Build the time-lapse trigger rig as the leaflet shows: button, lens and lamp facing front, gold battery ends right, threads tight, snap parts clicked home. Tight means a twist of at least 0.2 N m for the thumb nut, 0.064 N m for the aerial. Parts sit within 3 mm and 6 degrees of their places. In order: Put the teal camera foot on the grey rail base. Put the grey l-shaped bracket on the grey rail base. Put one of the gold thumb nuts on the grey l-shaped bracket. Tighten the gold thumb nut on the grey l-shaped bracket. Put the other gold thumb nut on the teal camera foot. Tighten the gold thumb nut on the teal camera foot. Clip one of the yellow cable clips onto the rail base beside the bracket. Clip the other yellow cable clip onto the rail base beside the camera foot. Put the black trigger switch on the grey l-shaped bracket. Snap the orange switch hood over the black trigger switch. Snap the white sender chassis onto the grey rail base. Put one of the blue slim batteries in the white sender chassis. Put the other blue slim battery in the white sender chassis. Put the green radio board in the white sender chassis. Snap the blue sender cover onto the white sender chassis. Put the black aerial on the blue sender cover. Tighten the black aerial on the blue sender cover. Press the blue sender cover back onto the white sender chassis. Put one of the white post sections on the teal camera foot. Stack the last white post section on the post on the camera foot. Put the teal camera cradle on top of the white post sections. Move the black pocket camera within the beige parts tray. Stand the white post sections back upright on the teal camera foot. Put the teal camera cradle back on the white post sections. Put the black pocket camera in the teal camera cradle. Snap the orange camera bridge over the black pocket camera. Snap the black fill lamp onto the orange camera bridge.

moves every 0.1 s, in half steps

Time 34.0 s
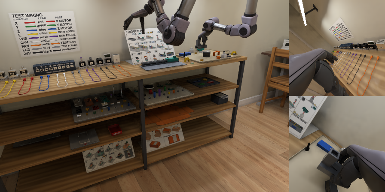C523 R621574681500600501464499593035t514522624i523571625m505572625r488541558l473538553e668536588 L481528577475597496597525492096t515512623i526395624m505394625r484394622l460398603e533532509

R502470442498504499500
R501494462r500501499l500501499
R499504483
hold
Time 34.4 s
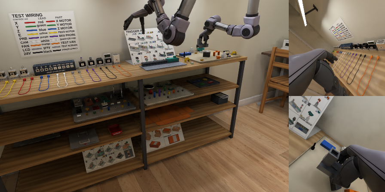C523 R621572674500600500465500594035t515522624i523571625m505572625r488542556l472539552e668537580 L481528577475597496597525492096t515512623i526395624m505394625r484394622l460398603e534532509

Rt504535487r500501499l500501499
hold
B500501500
B501505500
B502511500
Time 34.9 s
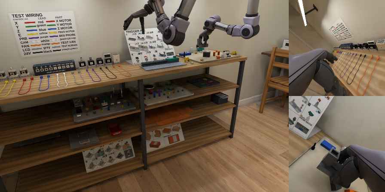C523 R621572673500600500465500594035t515522624i523571626m505572625r488543556l472540551e667537580 L480528576475597496597525492096t515512623i526395624m505394625r484394622l460398603e533532508

R498500499 B504520500
B506528500
B508536500
B509543500
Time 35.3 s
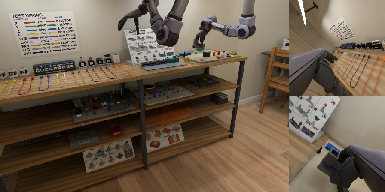C523 R611572669500600500465500594035t515522624i523571626m505572625r488543556l472540551e657537576 L470528572475597496597525492096t515512623i526395624m505394625r484394622l460398603e523532504

B511550501
B512555501
B512559500
B513563500
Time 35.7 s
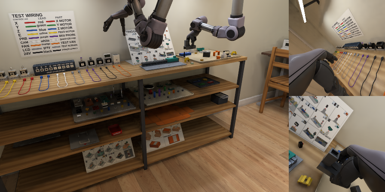C523 R589572660500600500465500594035t515522624i523571626m505572625r488543556l472540551e636537567 L448528562475597496597525493096t515512623i526395624m505394625r484394622l460398603e501532494

B514567500
B515569501
B515570501
B515569500
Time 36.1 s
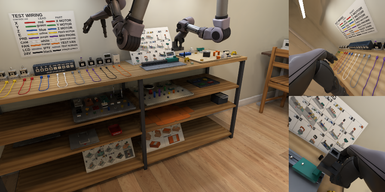C523 R561572648500600500465500594035t515522624i523571626m505572625r488543556l472540551e608537555 L421528550475597496597525493096t515512623i526395624m505394625r484394622l460398603e474532482

B515570500
B514568500
B514566501
B513562501
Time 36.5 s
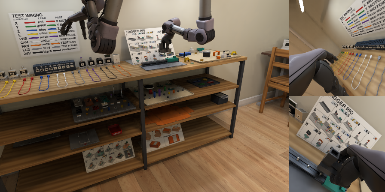C523 R534572635500600500465500594035t515522624i523571626m505572625r488543556l472540551e581537543 L394528538475597496597525493096t515512623i526395624m505394625r484394622l460398603e447532470

B512556500
B511550500
B509544500
B508538500
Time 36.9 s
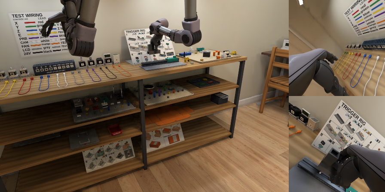C523 R513572627500600500465500593035t515522624i523571626m505572625r488543556l472540551e560537534 L373528529475597496597525493096t515512623i526395624m505394625r484394622l460398603e426532461

B506530500
B505523500
B503515500
hold
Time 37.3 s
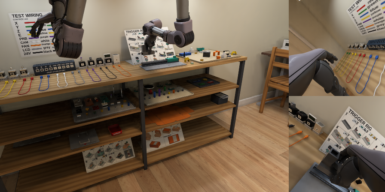C523 R503572622500600500465500593035t515522624i523571626m505572625r488543556l472540551e550537529 L363528524475597496597525493096t515512623i526395624m505394625r484394622l460398603e416532457

hold
hold
hold
hold
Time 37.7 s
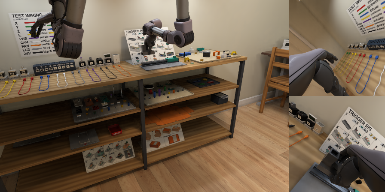C523 R503572622500600500465500593035t515522624i523571626m505572625r488543556l472540551e550537529 L363528525475597496597525493096t515512623i526395624m505394625r484394622l460398603e416532457

hold
R502514501
R502530501
R503546502
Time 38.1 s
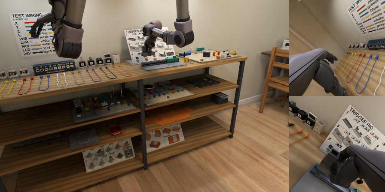C523 R503575622500600500464500593035t515522624i523571626m505572625r488543556l472540551e550537529 L363528525475597496597525493096t515512623i526395624m505394625r484394622l460398603e416532457

R502550504500502500500
R501544503
R500532500
R500518500
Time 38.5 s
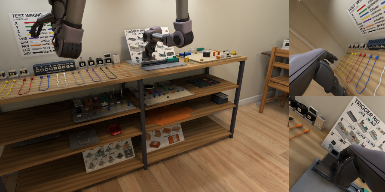C523 R503584623500600500465500594035t515522624i523571626m505572625r488543556l472540551e549537528 L363528524475597496597525493096t515512623i526395624m505394625r484394622l460398603e416532457

hold
hold
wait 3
R502500501
hold
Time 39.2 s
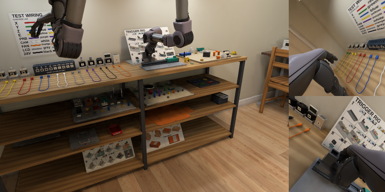C523 R503585623500600500465500594035t515522624i523571626m505572625r488543556l472540551e549537528 L363528524475597496597525493096t515512623i526395624m505394625r484394622l460398603e416532457

hold
hold
R501502498499500502500
R502504497498500503500
R502506497498500503500
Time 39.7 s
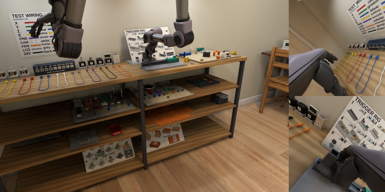C523 R504585622499600499465500594035t515522624i523571626m505572625r488543556l472540551e550537528 L363528524475597496597525493096t515512623i526395624m505394625r484394622l460398603e416532457

R500506500
R500508500
R500506500
R500504500
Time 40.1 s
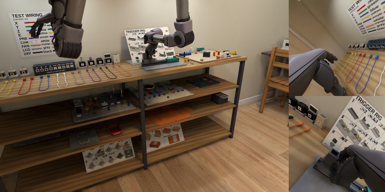C523 R504587622499600499465501594035t515522624i523571626m505572625r488543556l472540551e550537528 L363528524475597496597525493096t515512623i526395624m505394625r484394622l460398603e416532457

hold
hold
hold
R500510500t505535487
R500518500
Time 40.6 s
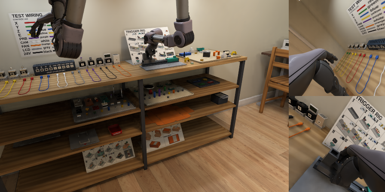C523 R504588622498600499465501594035t515522624i523571626m505572625r488543556l472540551e550537528 L363528524475597496597525493096t515512623i526395624m505394625r484394622l460398603e416532457

R500522500
R500518500
R500512500
hold
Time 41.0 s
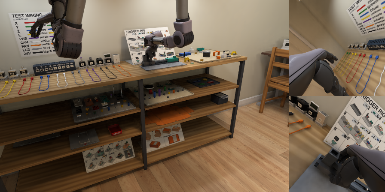C523 R504591622499600499465501594035t515522624i523571625m505571625r488543556l472540551e549537528 L363528524475597496597525493096t515512623i526395624m505394625r484394622l460398603e416532457

hold
R500502500t502519496i499490498m500491497
R500500500t500501500i500500501m500499500
Rt500499500i500501500m500501500
hold
Ri500501500m500501500
Rt500500499i500501500m500501500
Rt500496500i500505500m500505500
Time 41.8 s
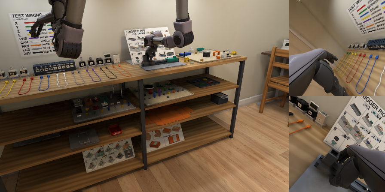C523 R504591622498600499465501594040t515519624i523574626m505574626r488543556l472540551e549537528 L363528524475597496597525493096t515512623i526395624m505394625r484394622l460398603e416532457

R500496500t500493500i501507500m500508500r500498505l500499504
R500478500t500495500i500505499m500505499r500497506
R504460500t500498500i500501500m500501500r500498508l500499504
R524450499500508500500t500501500m500499500l500499504
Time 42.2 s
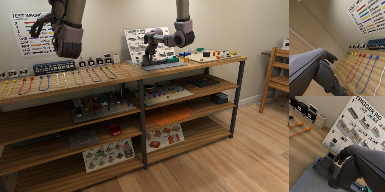C523 R504587622498600499465500594051t515513624i523579625m505580625r489540562l473539555e551537528 L363528524475597496597525493096t515512623i526395624m505394625r484394622l460398603e416532457

R550454499500518500500r500500504l500499504
R580472497500528500500l500499503
R599494498498534499500
R606506497498536499500l500500501
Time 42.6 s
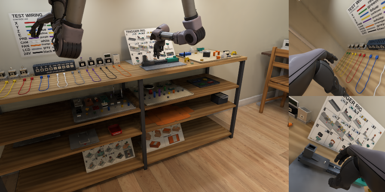C523 R522581622498600499487501599049t515514624i523579626m505579625r489540566l473538559e565534527 L363528524475597496597525493096t515512623i526395624m505394625r484394622l460398603e416532457

R608508499499536497500
R609508501501536498500
R609506504501538498500
R609506509498538499500
